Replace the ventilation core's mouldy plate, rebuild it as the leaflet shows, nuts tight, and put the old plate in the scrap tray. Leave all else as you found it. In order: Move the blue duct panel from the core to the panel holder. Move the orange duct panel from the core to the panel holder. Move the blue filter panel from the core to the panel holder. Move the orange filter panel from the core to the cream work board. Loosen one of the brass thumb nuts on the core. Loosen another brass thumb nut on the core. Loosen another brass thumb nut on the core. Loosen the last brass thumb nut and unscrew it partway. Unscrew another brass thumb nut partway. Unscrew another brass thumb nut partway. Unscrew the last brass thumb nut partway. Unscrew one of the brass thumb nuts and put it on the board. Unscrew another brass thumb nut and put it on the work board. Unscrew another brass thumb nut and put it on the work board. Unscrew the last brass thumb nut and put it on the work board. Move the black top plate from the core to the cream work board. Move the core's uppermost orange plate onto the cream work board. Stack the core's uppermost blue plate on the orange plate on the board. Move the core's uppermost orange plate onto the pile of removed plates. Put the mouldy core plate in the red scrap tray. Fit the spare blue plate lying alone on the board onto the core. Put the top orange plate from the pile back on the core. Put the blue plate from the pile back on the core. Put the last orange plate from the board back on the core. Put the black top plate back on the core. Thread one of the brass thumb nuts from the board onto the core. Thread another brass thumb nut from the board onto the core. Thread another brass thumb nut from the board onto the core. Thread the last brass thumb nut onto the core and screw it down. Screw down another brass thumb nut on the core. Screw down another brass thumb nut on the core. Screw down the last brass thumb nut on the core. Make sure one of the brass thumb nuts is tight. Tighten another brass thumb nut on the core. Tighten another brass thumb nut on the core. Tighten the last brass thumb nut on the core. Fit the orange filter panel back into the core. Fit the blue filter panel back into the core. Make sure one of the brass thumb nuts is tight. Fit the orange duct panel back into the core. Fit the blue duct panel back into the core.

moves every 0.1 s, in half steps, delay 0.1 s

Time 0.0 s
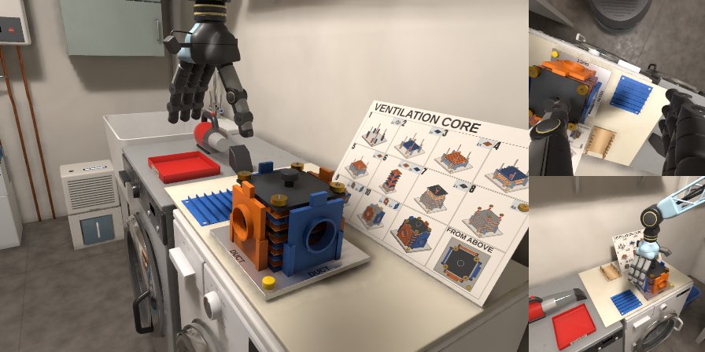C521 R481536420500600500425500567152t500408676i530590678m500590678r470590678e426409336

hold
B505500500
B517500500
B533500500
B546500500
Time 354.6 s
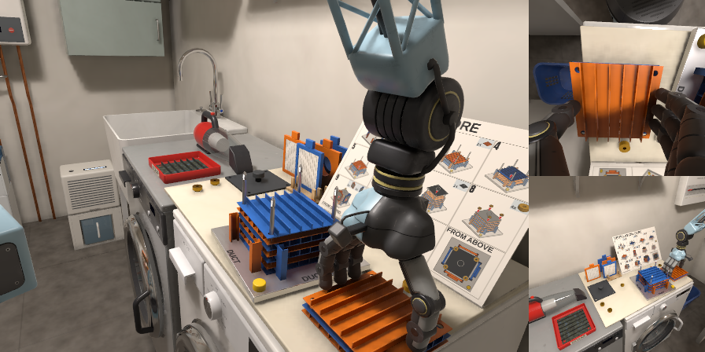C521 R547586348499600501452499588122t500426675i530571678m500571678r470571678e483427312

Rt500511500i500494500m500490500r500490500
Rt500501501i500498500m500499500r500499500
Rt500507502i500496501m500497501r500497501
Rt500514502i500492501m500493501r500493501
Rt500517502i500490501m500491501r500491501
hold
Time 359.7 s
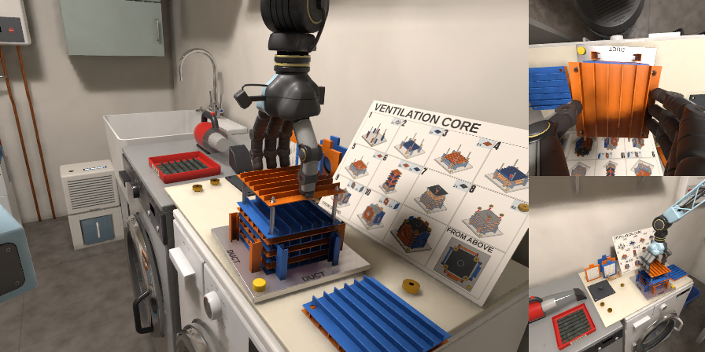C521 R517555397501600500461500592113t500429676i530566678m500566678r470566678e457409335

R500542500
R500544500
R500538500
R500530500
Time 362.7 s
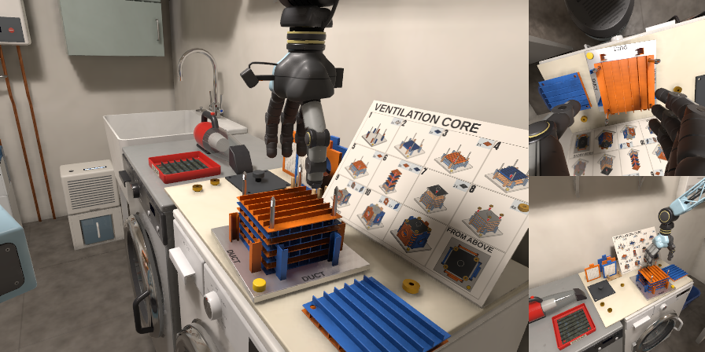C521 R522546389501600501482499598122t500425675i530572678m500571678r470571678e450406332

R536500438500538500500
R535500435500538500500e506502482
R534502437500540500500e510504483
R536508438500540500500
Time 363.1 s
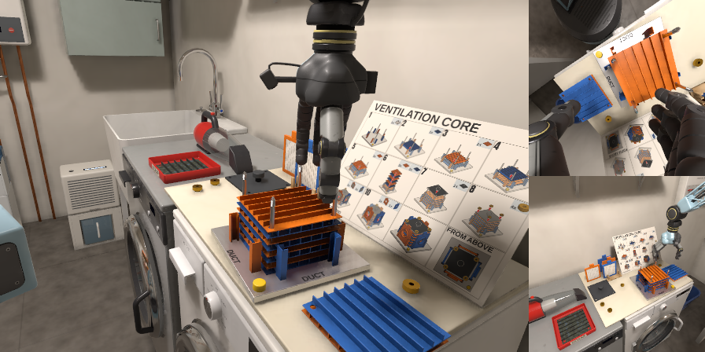C521 R530546375501600501511499599122t500425675i530572678m500571678r470571678e451406329

R537514440498538499500
R532524445498538499500
R530534448500538500500
R526548455500538500500
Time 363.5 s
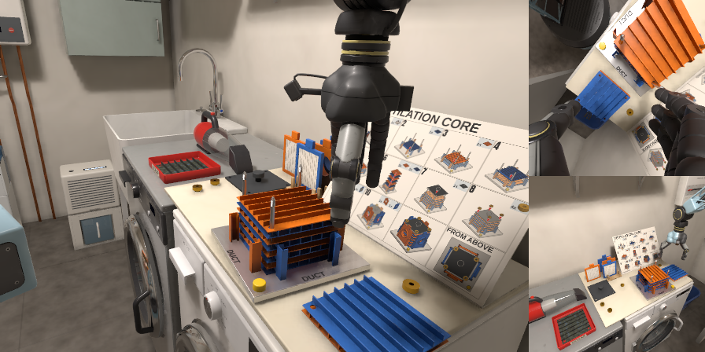C521 R538550363501600500540499592122t500425675i530572678m500571678r470571678e454407327

R522556462500538500500
R519558467498538499500
R519558467498538499500
R519560467501540498500
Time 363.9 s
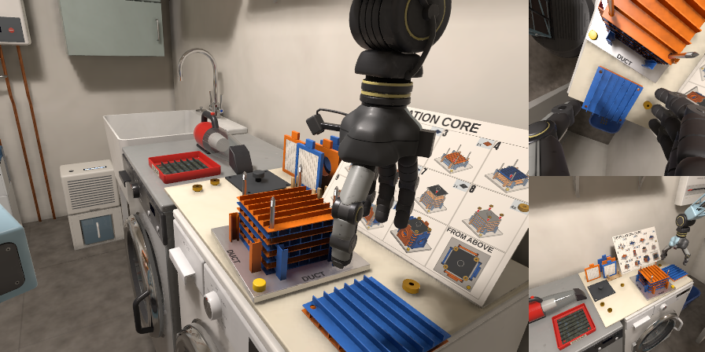C521 R543562354500600500564500577122t500425675i530572678m500571678r470571678e463412327

R518562469501538498500
R516558472501534498500
R512552479498532499500
R507542488498524499500
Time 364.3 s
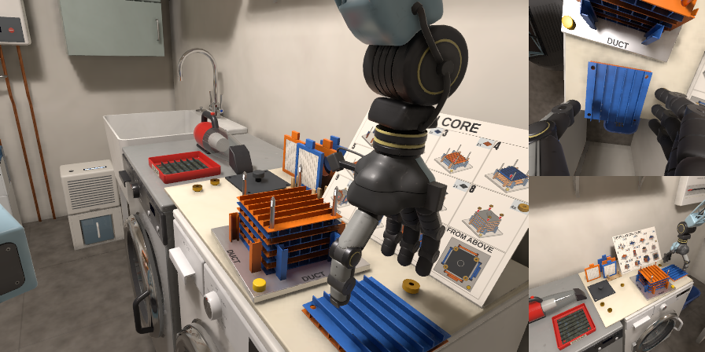C521 R547575348501600501583499556122t500425675i530572678m500571678r470571678e472417327

R503532495501514498500
R499518497
hold
R499498502498500499500
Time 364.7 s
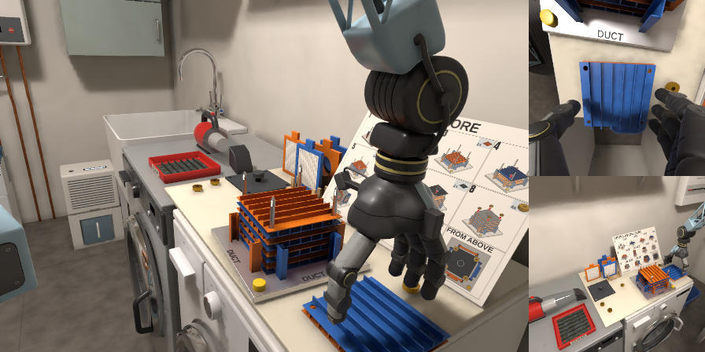C521 R547581347501600501588499548122t500425675i530572678m500571678r470571678e477421329

hold
R500500500
R502504501
R503520502502498501500
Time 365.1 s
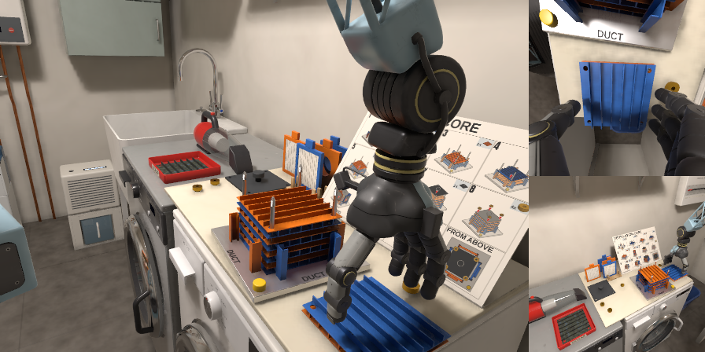C521 R547581347501600500588499548122t500425675i530572678m500571678r470571678e476421329

R503536502
R502540501
R502532501
R499518502
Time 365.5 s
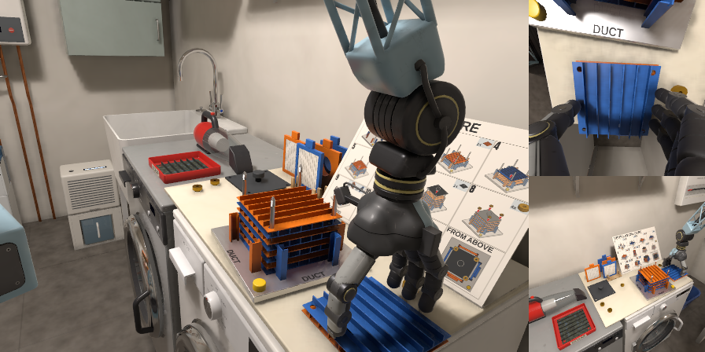C521 R548588347501600501587499548122t500425675i530572678m500571678r470571678e481424329

hold
Rt500501500
R500502500t500501501
Rt500502500i500497500m500498500r500498500
Rt500506500i500494500m500495500r500495500
Rt500509500i500491500m500491500r500491500
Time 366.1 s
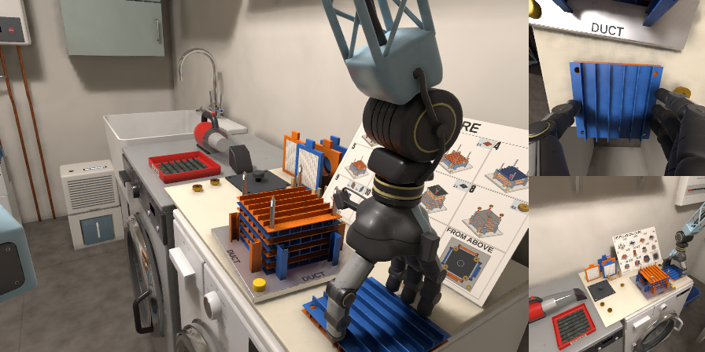C521 R548589348501600501587499549122t500426676i530571678m500571678r470571678e482425330

Rt500512500i500494500m500495500r500490500
Rt500505501i500499500m500499500r500499500
Rt500505502i500496501m500497501r500497501
Rt500511502i500492501m500493501r500493501
Rt500517502i500489501m500490501r500490501
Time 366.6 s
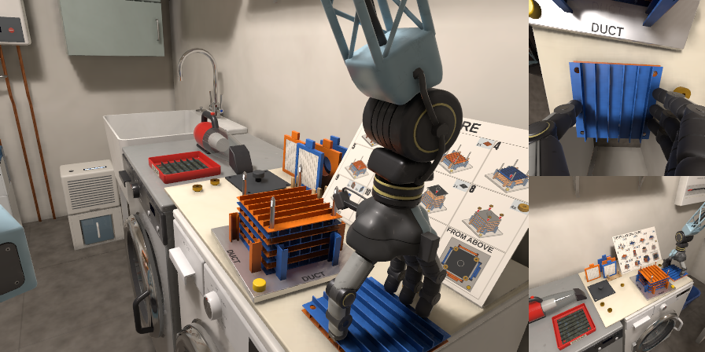C521 R548589348501600501587499549115t500429676i530567678m500567678r470567678e482425330

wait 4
R498500499
R498482499e490492490
R499462502
R494440510
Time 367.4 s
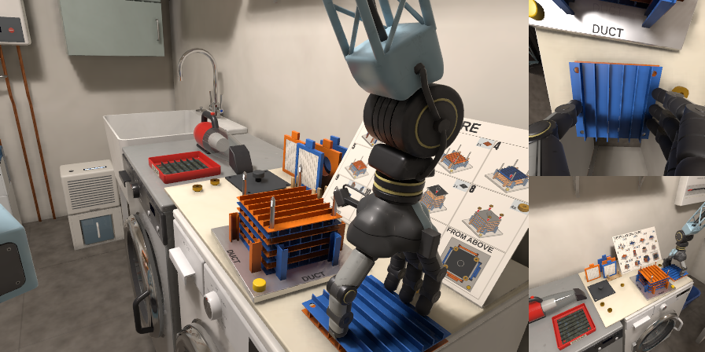C521 R548587348501600501587499549114t500429676i530567678m500567678r470567678e481425329

R488426521500502500500
R481414528500504500500
R477408535
R477406540499504502500
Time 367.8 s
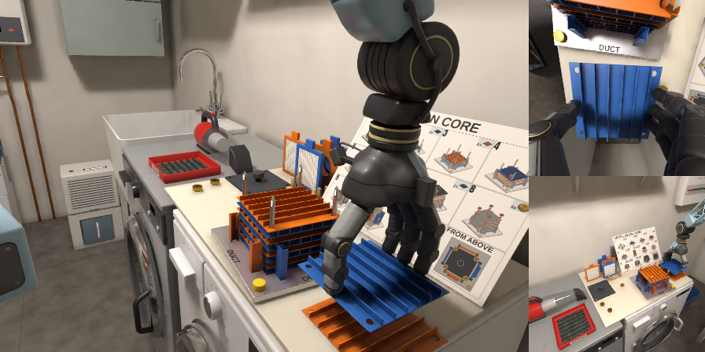C521 R545570352502600501588498547114t500429676i530567678m500567678r470567678e471417330

R476408542
R474418545501504503500
R468430551
R462450566500504500500
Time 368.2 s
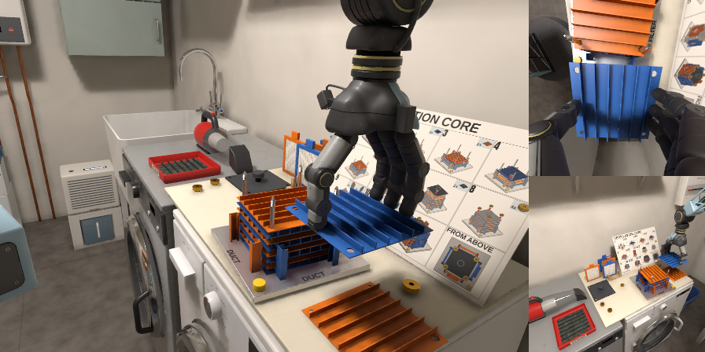C521 R539552361501600501590499545114t500429676i530567678m500567678r470567678e456408333

R455466578
R451480585499502502500
R451486585501504503500
R455492578
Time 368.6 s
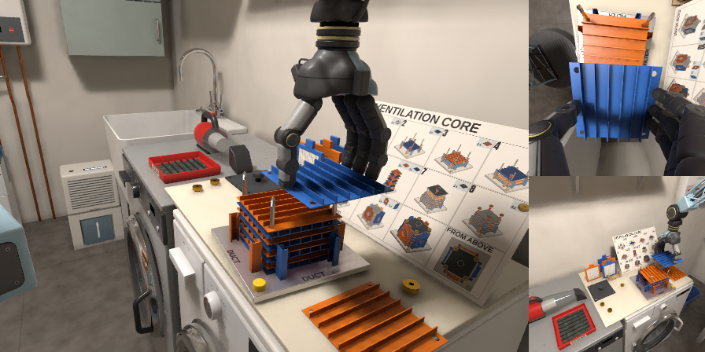C521 R529545378501600500590499543114t500429676i530567678m500567678r470567678e447405337

R457494570502502501500
R463500560e494500510
R471508550500502500500
R480516535
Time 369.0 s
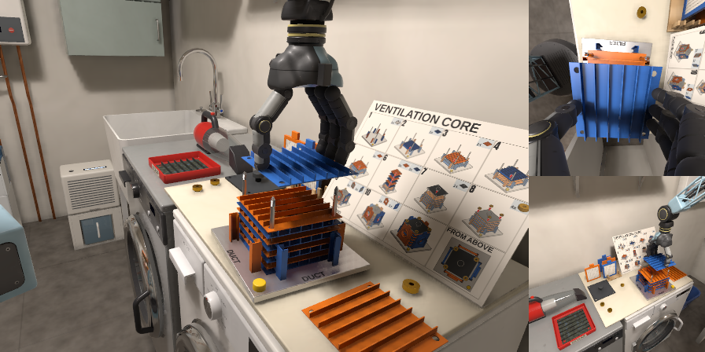C521 R521544392501600500591499541114t500429676i530567678m500567678r470567678e444404341

R486522524
R493528512502500501500
R498528503
R500516500
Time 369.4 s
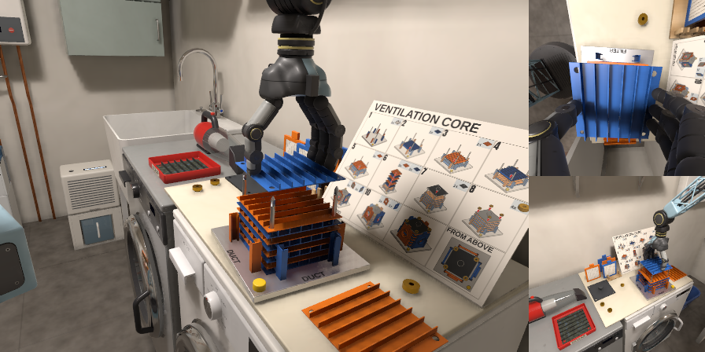C521 R518550397501600500591499540114t500429676i530567678m500567678r470567678e446405344

hold
hold
hold
hold
R503502502498502499500
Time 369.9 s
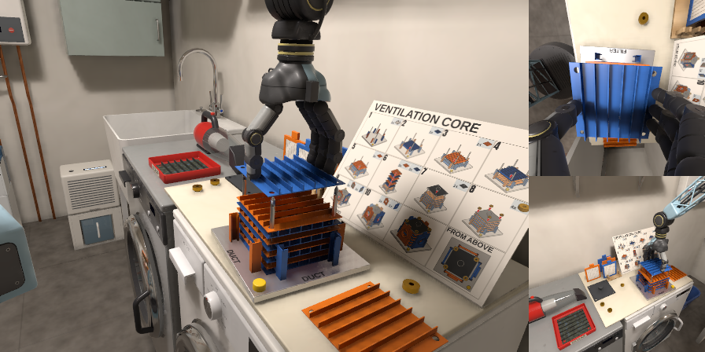C521 R518551397501600501591499541114t500429676i530567678m500567678r470567678e447406344

R505506503
R502510504
R502510501
R501510498
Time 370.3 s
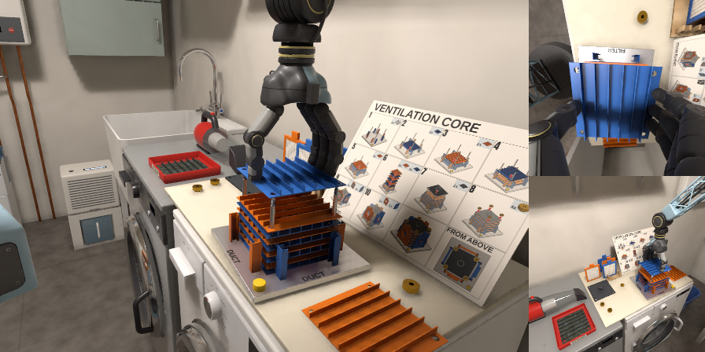C521 R519552397501600500592499540114t500429676i530567678m500567678r470567678e448406345

R501510498
R500510500
R500510500
hold
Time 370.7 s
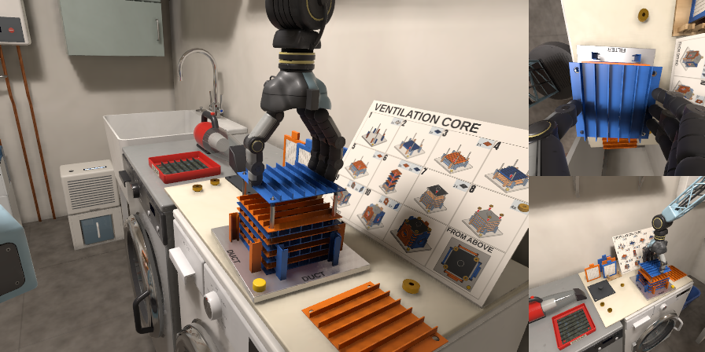C521 R519554397501600500592499540114t500429676i530567678m500567678r470567678e450407346

R500502500
hold
hold
R500514500
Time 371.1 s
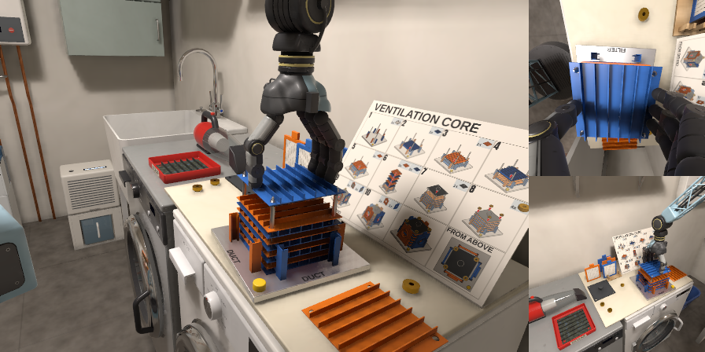C521 R519555397501600500592499540114t500429676i530567678m500567678r470567678e450407346

R500528500
R500534500
R500532500
R498526499
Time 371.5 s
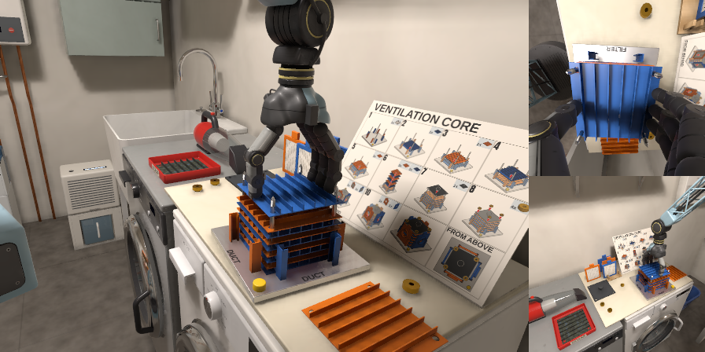C521 R519561397501600500592499540114t500429676i530567678m500567678r470567678e453409348

R500522500
hold
R500502500
hold
hold
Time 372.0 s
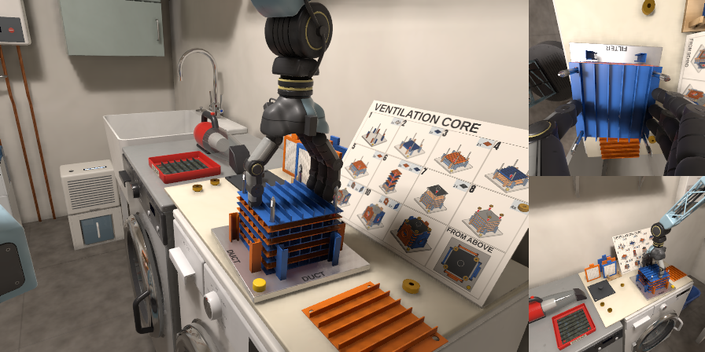C521 R519564397501600500592499540114t500429676i530567678m500567679r470567678e456410349

Rt500515501i500491501m500492501r500492501
Rt500508501i500497501m500497501r500497501
Rt500501500i500503500m500503500r500503500
Rt500497500i500505500m500505500r500505500
Ri500505500
Rt500496500m500505500
Ri500501500
Rm500502500
R498490499m500500499
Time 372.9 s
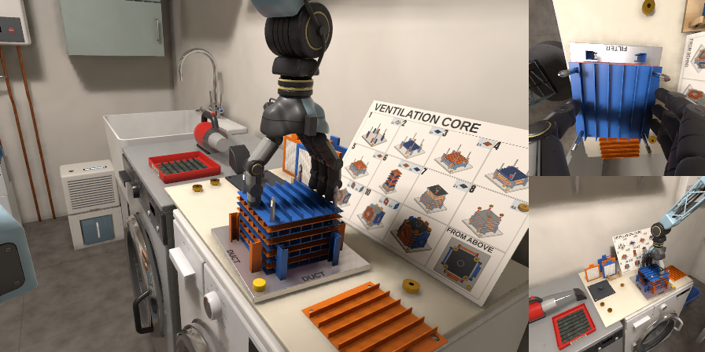C521 R519564397501600500592499540123t500427676i530572678m500573679r470571678e456410349

R498472499m500499500
R500452500m500499500
R500442500t500501500
R501444498500498500500
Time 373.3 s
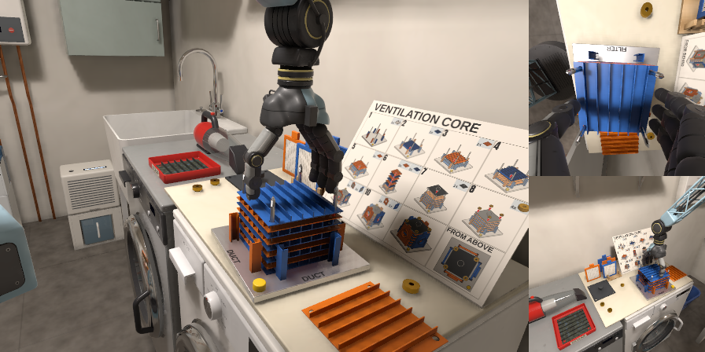C521 R519559397501600500592499540123t500425676i530572678m500572678r470571678e452408347

R503454495499492502500
R510464483499482502500
R520476465500470500500
R529484445500460500500
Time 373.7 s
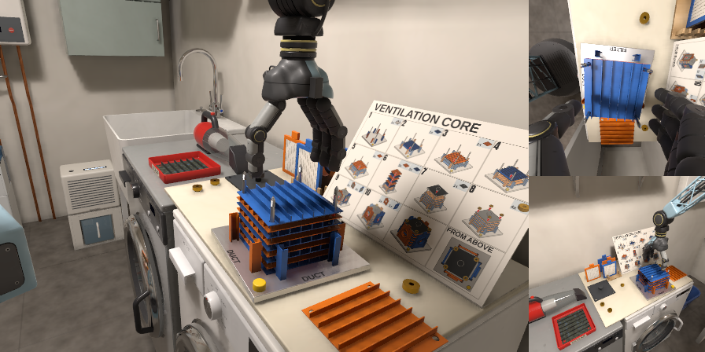C521 R520549396501600500589499546122t500426676i530572678m500572678r470571678e447405344

R538492430500450500500
R545498418500442500500e519504455
R548502412500438500500
R548510412500438500500
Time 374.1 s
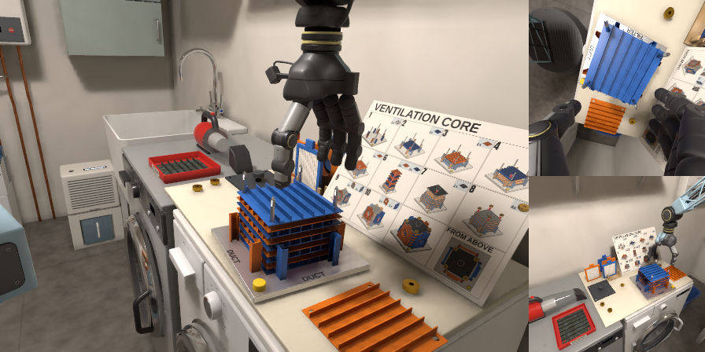C521 R528546382501600501567499574122t500426676i530572678m500572678r470571678e448405336

R546522416500438500500
R542540423498438499500
R538560430498436499500
R532576440500436500500
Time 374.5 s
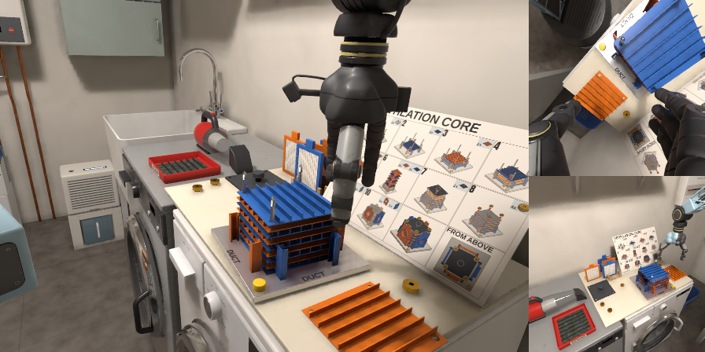C521 R538551364500600501526499597122t500426676i530572678m500572678r470571678e456408327

R530582448500436500500
R524580454498440499500
R519572463499446497500e555542458
R514564471499454497500
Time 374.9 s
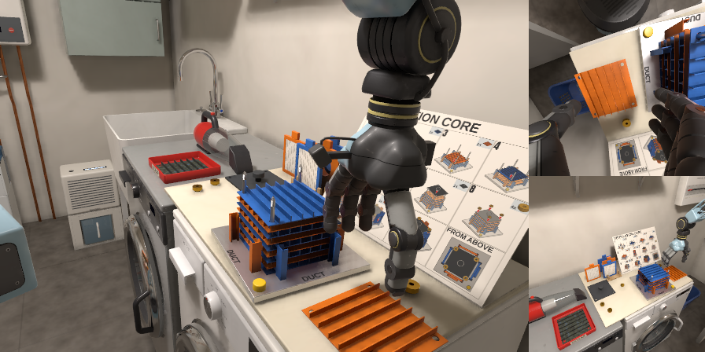C521 R544568352499600501478499598122t500426676i530572678m500572678r470571678e470417318

R509556480501466498500
R507548492500478500500
R502538497498490499500
R501526498
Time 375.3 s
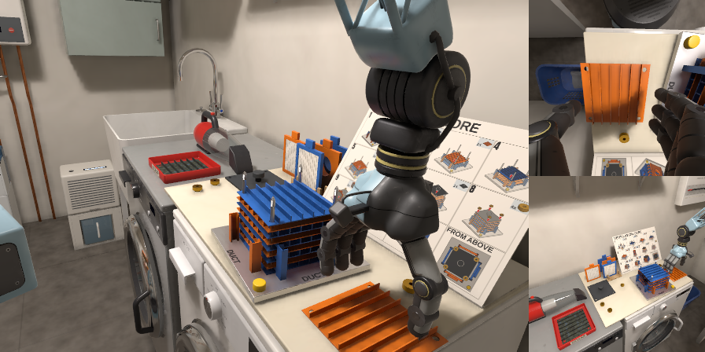C521 R547581348499600501453498588122t500426676i530572678m500572678r470571678e479424312

hold
R499502502
hold
hold
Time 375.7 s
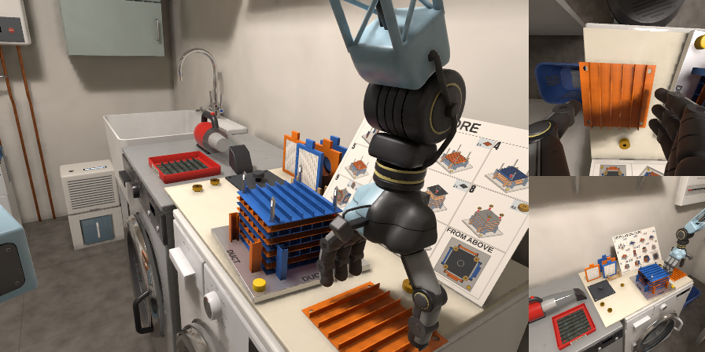C521 R547584348499600501452499588122t500426676i530572678m500572678r470571678e481426313

R500518500
R499536502
R499542502
R500532500500498500500
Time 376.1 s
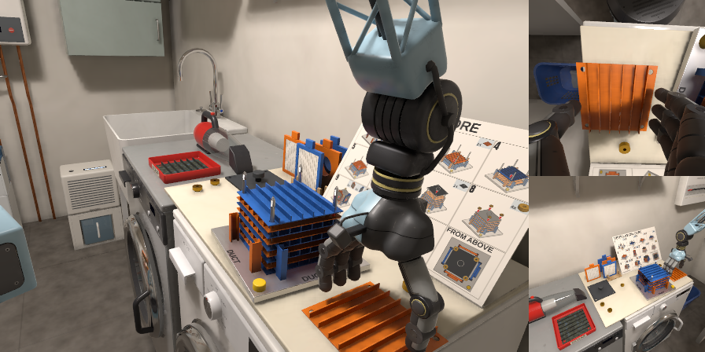C521 R547588348499600501452499588122t500426676i530572678m500572678r470571678e484428313

R499516502
R500506500
hold
hold
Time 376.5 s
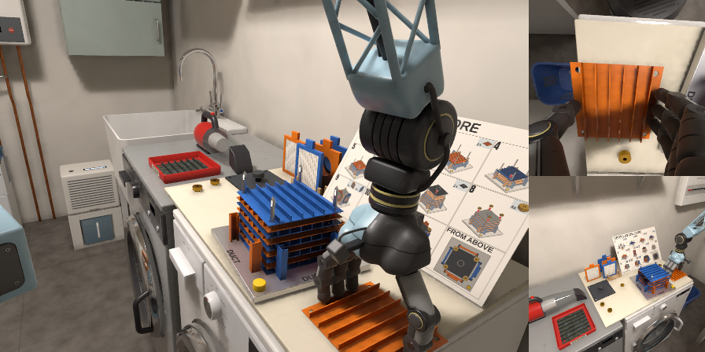C521 R547592348499600501451499587123t500426676i530572678m500572678r470572678e486430314

Rt500502500i500499500m500499500r500499500
Rt500505500i500495500m500496500r500496500
Rt500508500i500492500m500492500r500492500
Rt500511500i500489500m500489500r500489500
Rt500502500i500499500m500499500r500499500
Rt500508502i500496501m500497501r500497501
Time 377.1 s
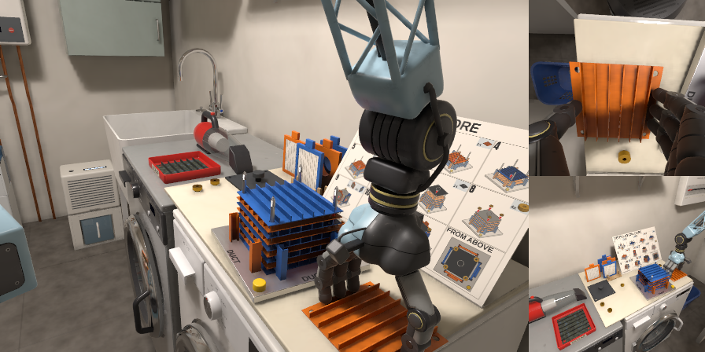C521 R547592348499600501451499587115t500429675i530567678m500567678r470567678e486430314

Rt500515502i500493501m500494501r500494501
Rt500516502i500491501m500493501r500492501
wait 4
R498500499
R498482499
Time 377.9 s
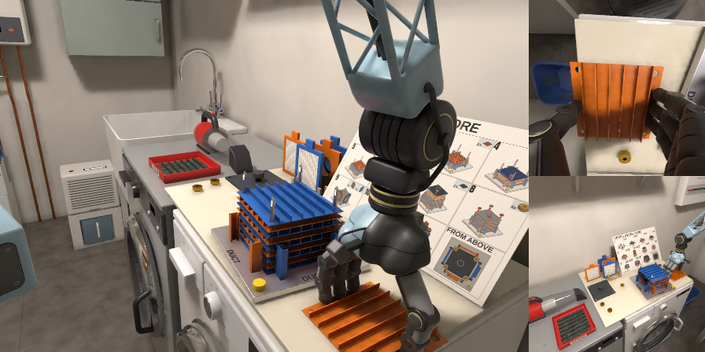C521 R547592348500600501451499587114t500430676i530568678m500568678r470568678e486430314

R498458499
R500434500
R499424502
R496424507502502501500
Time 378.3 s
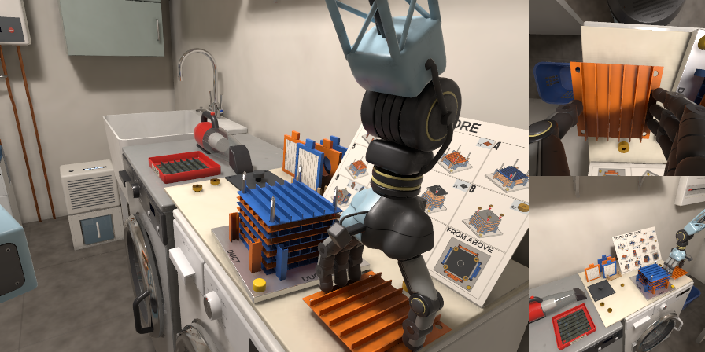C521 R546584348500600501451499587114t500430676i530568678m500568678r470568678e481426313

R490424517
R482418531500504500500
R476412542
R471410550500504500500
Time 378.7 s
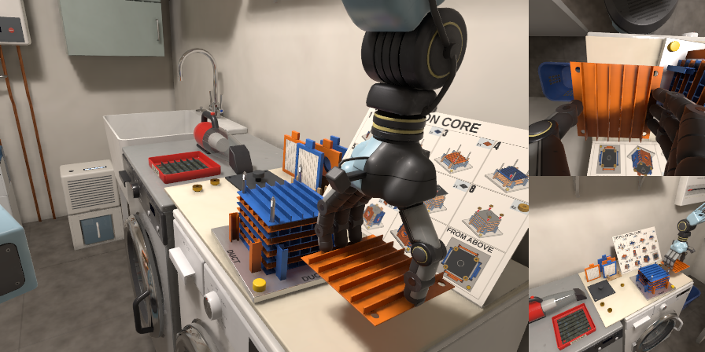C521 R544567351500600501453499588114t500430676i530568678m500568678r470568678e470417314

R467414557501504503500
R462430570501504503500
R456450581499504502500
R449468588499504502500
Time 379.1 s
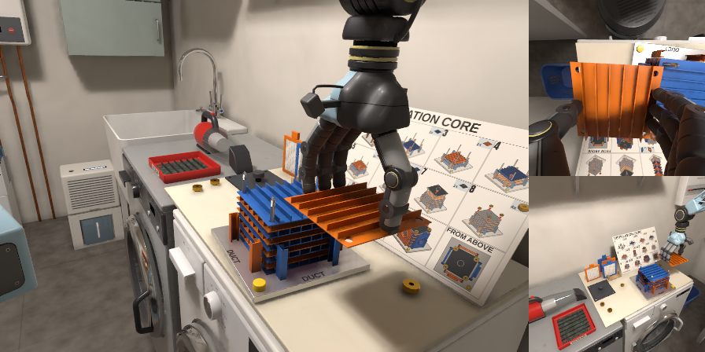C521 R537549364500600501456499590114t500430676i530568678m500568678r470568678e457409320

R447480592502504501500
R449488588502504501500e488494525
R456492581
R463500569500502500500
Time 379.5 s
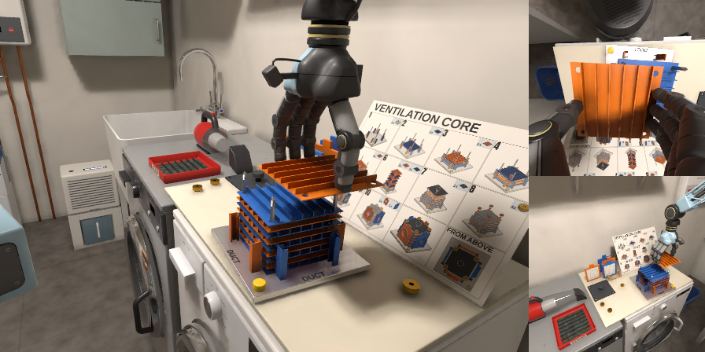C521 R526544383500600501458499591114t500430676i530568678m500568678r470568678e451406327

R467506557
R475514543502502501500
R483522529
R492528514
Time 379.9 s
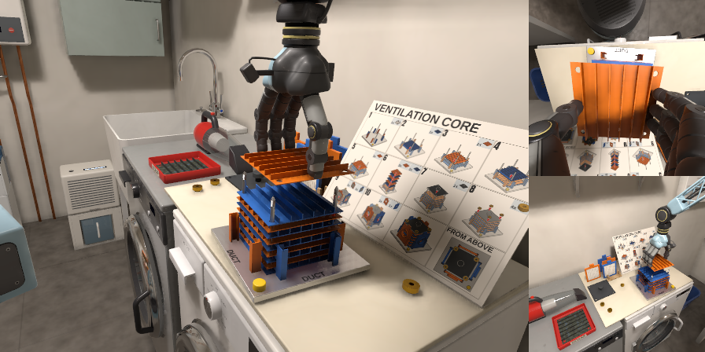C521 R519545395500600501460499592114t500430676i530568678m500568678r470568678e451406332

R497528505
R500518500
hold
hold
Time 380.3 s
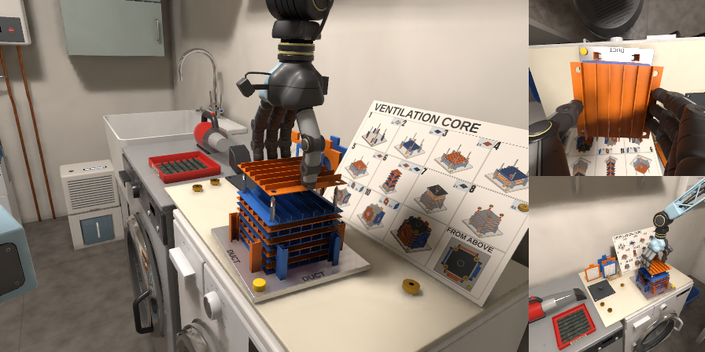C521 R518551397500600501460499592114t500430676i530568678m500568678r470568678e455408333

hold
hold
R498502499498500499500
R496504500
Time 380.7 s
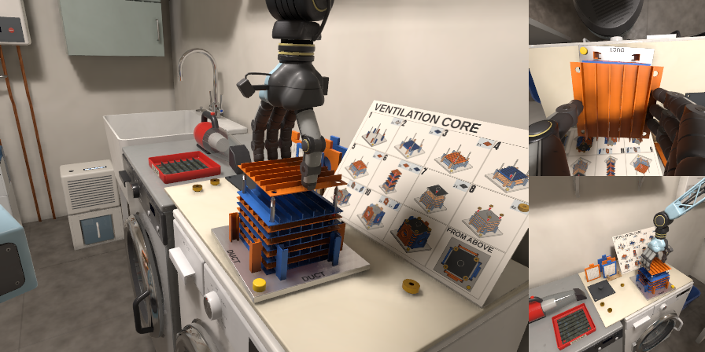C521 R518551397500600501460499592114t500430676i530568678m500568678r470568678e455408333

R497508501498500499500
R500510500
R500510500
R500510500
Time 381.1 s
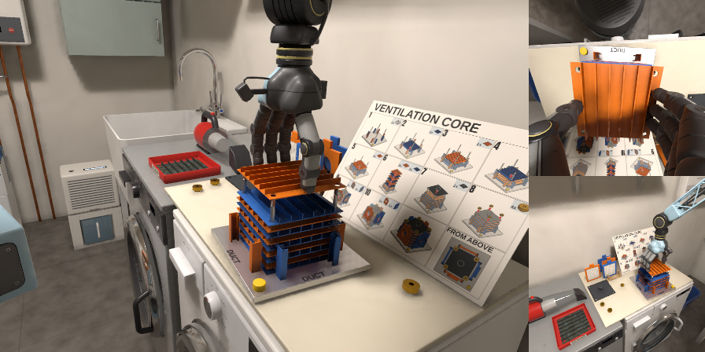C521 R518553397500600500460500592114t500430676i530568678m500568678r470568678e455408334

R498510499
R500510500
R500506500
hold
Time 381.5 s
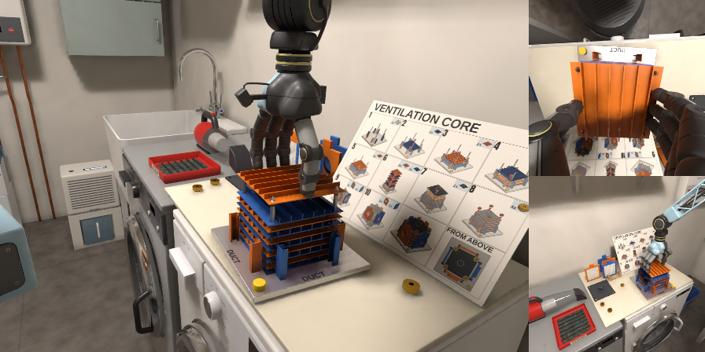C521 R518555397500600500460500592114t500430676i530568678m500568678r470568678e457409335

hold
R500514500
R500528500
R500532500
